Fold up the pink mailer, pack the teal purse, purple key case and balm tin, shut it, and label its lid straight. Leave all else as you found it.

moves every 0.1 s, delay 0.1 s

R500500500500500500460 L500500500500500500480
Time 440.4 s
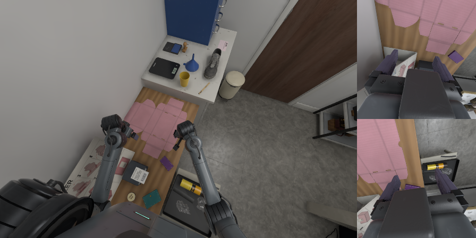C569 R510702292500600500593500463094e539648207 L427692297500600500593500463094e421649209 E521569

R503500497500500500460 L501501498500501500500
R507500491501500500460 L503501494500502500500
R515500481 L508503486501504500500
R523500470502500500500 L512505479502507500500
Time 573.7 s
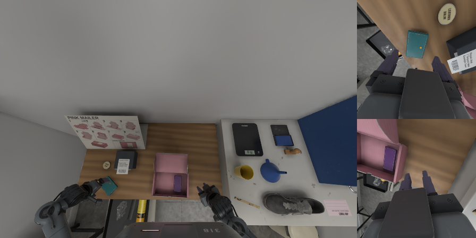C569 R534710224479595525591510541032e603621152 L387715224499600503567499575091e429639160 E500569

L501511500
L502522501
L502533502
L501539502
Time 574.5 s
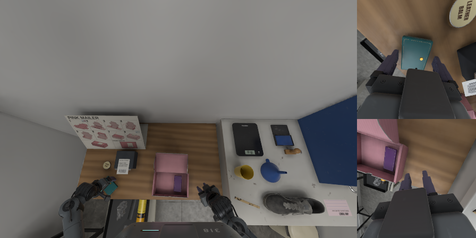C569 R534710224479595524591510541032e603621152 L388736225499600502567499575091e427638160 E500569

hold
L500500500500500500470
hold
hold
hold
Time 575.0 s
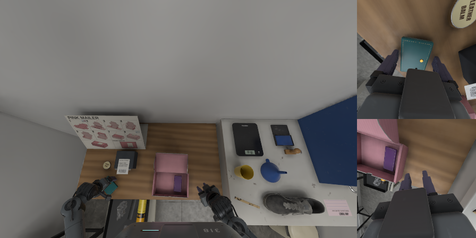C569 R534710224479595524591510541032e603621152 L388736225499600503567499574090e427638160 E500569

hold
hold
L500497500
L500491499
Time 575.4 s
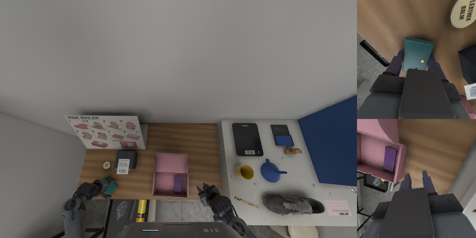C569 R534710224479595524591510541032e603621152 L388736225499600503567499574066e427638160 E500569

L502482499
L505472500500501500495
L513468500500504500500
L528472500500508500500
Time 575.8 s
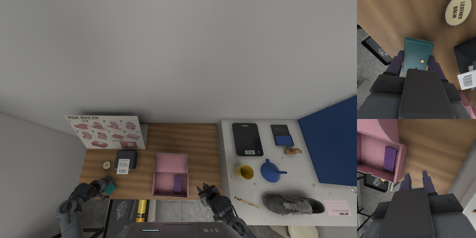C569 R534710224479595524591510541032e603621152 L390726225499600503568499573066e432638158 E500569

L541477501500512500500
L548481502500514500500
L549485502499514500500
L549488502499514500500e500482479
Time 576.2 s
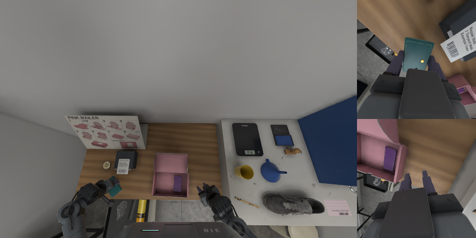C569 R534710224479595524591510541032e603621152 L408716225498600503580500560065e439633151 E500569

L549491503500515500500e483478476
L549495502501515500500e463478480
L551498501501514500500e443481491
L553500500500514500500e430489510
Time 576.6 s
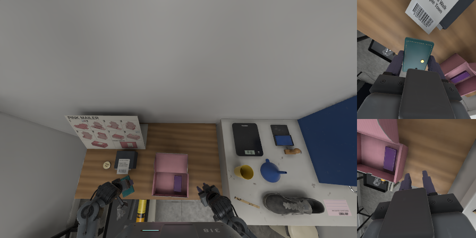C569 R534710224479595524591510541032e603621152 L430713227498600503591500540065e423624144 E500569

L553501500500514499500e428500532
L553501500500515499500e438511550
L552501500500515500500e457519560
L553502500500514500500e478525562
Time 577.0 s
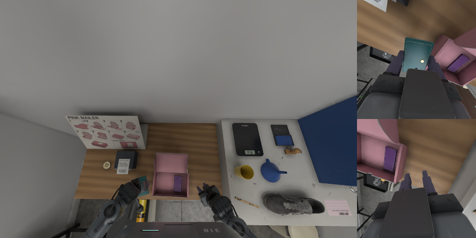C569 R534710224479595525591510541032e603621152 L453713226499600503598501519065e396628165 E500569

L552502501499514500500e497528559
L552502502499515500500e511528551
L544501504500513500500
L526500501
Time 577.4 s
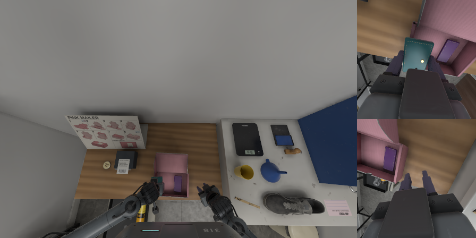C569 R534710225479595525591510541032e603621152 L474714227498600503600502497065e397639188 E500569

hold
hold
hold
L501509502
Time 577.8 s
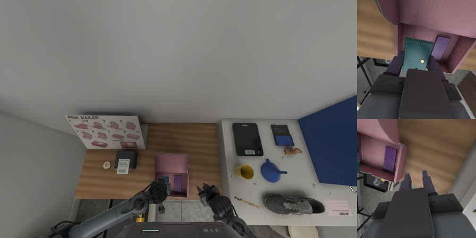C569 R534710224479595524591510541032e603621152 L478714227499600503600502494065e398640189 E500569

L500520502
L500533503
L500542504e516507496
L500539504e516506496
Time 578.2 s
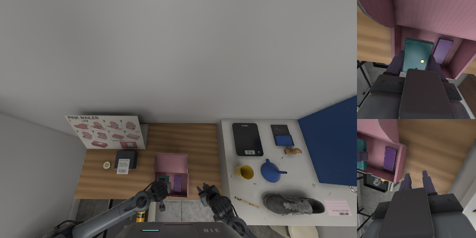C569 R534710224479595524591510541032e603621152 L478725228498600503600502494065e403642188 E500569

L500530501500500499512e510505500
L499516501e504503502
Le501501501
hold
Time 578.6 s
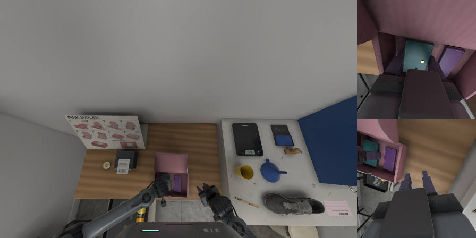C569 R534710224479595525591510541032e603621152 L478736229499600503600501494074e406643188 E500569

L500499500
L500493500
L500484500
L500471499
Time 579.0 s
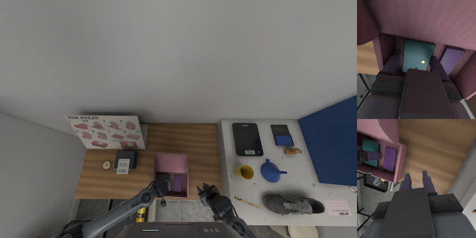C569 R534710224479595524591510541032e603621152 L478734229499600503600501494077e405643188 E500569

L499460499
L495457499500502501500
L488462499500504501500
L473476500500508500500
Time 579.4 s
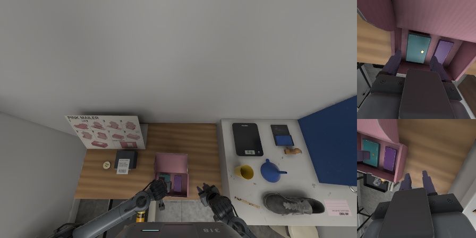C569 R534710224479595524591510541032e603621152 L477717228499600503600501492077e398639186 E500569

L458490501499512500500
L451497501500514501500
L450499502500515501496
L449499506500515501500
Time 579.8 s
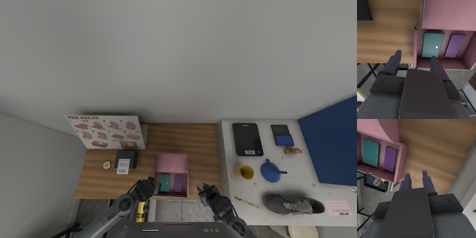C569 R534710224479595524591510541032e603621152 L459712229499600503597502474077e398629164 E500569

L449500507500514501500e537492459
L449501513500515501500e544505478
L448501517500515501500e548517496
L451501518500514501500
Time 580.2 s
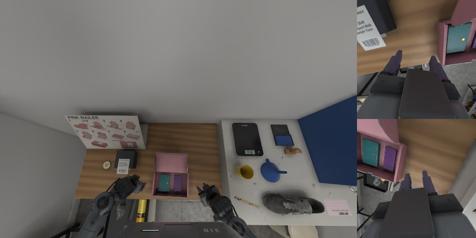C569 R534710224479595524591510541032e603621152 L436712233499600503588502453073e418631153 E500569

L452501518499514501500
L451501519499515501500e494520533
L452501520500515501500e457505530
L450501519500515501500e434490527
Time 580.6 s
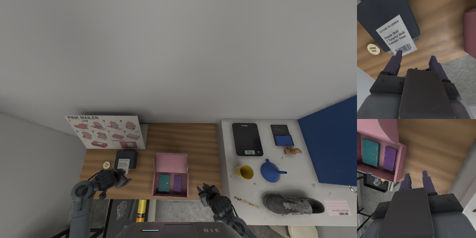C569 R534710225479595525591510541032e602621152 L415713241500600503575502434073e414638165 E500569

L451501519499515501500e429479526
L453501519499514501500e433471526
L453501519500514500500e442468526
L452500519500515500500e459475524
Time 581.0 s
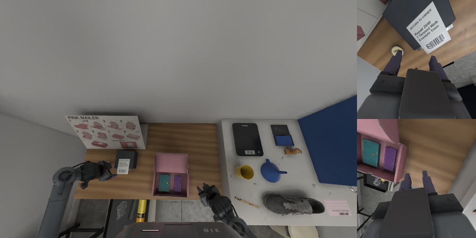C569 R534710224479595524591510541032e603621152 L394713250499600503559503419073e386626177 E500569

L455500518500514500500
L474500511500508500500
L492500503
hold
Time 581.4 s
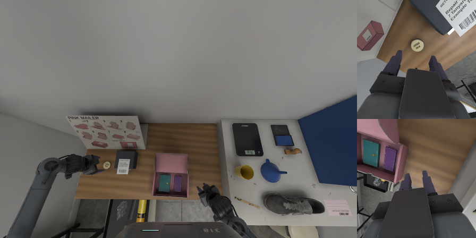C569 R534710225479595525591510541032e603621152 L378713256499600503545503411073e379622183 E500569

hold
hold
hold
L500509500
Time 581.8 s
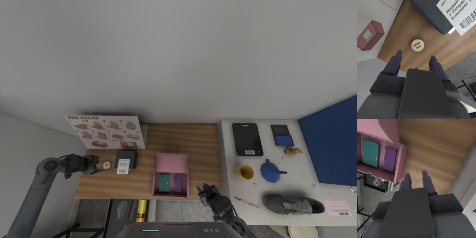C569 R534710224479595524591510541032e603621152 L379713256499600503545503411073e379622183 E500569

L500520500
L501531500
L501538501
L500537501
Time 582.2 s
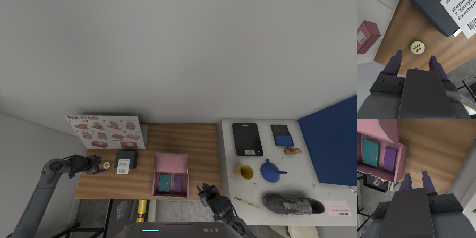C569 R534710224479595524591510541032e603621152 L379724256499600502545502411073e382626185 E500569

L500531501
L500518500
L500505500
hold
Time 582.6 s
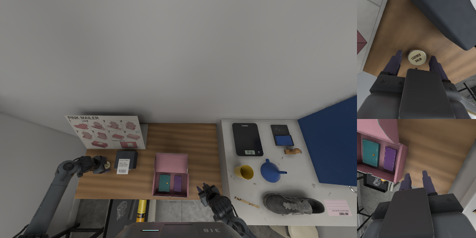C569 R534710224479595524591510541032e602621152 L379735256499600502545502411073e384629188 E500569

L499499500500500500471
L500500500
hold
hold
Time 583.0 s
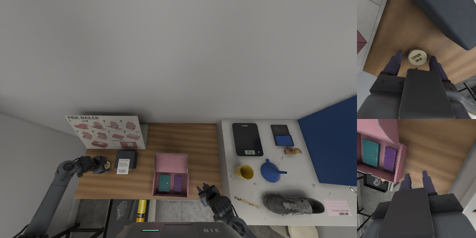C569 R534710224479595524591510541032e603621152 L378735256499600502545503411062e384629188 E500569

hold
hold
R500500501500499500468 L500499500
R500499505500498500500 L500493500500500500496
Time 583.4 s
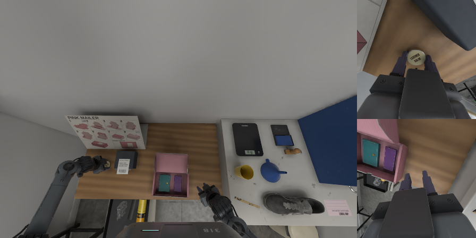C569 R534710225479595524591510541032e603621152 L379735256499600502545503411048e384629188 E500569

R500499511501495499500 L500484500
R499499520502490499500 L500471500
R499499528503486498500 L501460498
R499498534503485498500 L504457497500501500500e492488488
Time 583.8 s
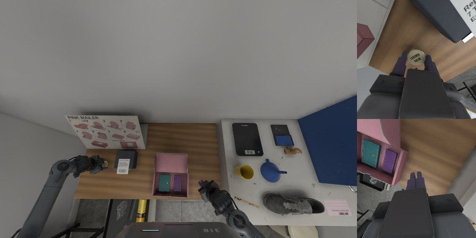C569 R534710233477594524584506554000e604625158 L379723256499600503545503411048e381625184 E500569

R499498535503483498500 L510461495500502500500
R500498535503483498500 L525475490500503500500
R500498536503483498500 L537489485500504500500
R501498536503483498500 L546498482499505500500
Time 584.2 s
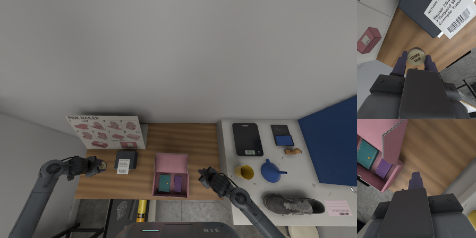C569 R534709249475594523568501574000e603634170 L389711252498600503541504409048e381622178 E500569

R500498535503483498500 L548501481499506500500
R499498535502482498500 L548501482500507499500e515506484
R498498535502482498500 L548501481500506499500
R496498534503483497500 L548501481500506500500
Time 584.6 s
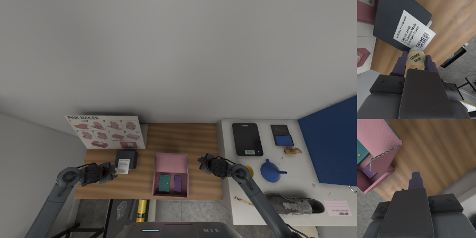C569 R534708265472594520546495589000e599642187 L410711243499600503532503405048e387625172 E500569

R492498532503483497500 L548501482500506500500
R485498530503482498500 L548501481500506500500
R480498529503483498500 L547501482500506500500
R478498527503483498500 L547501482500506500500
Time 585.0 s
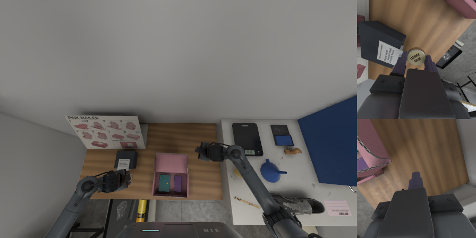C569 R528707279471594517520489597000e593646205 L431712235499600503523503403048e392627167 E500569

R478497524503484498500 L548502483500506499500
R487498515502490499500 L550502485500506499500
R495499505 L549502487500506500500
L550503488500506500500
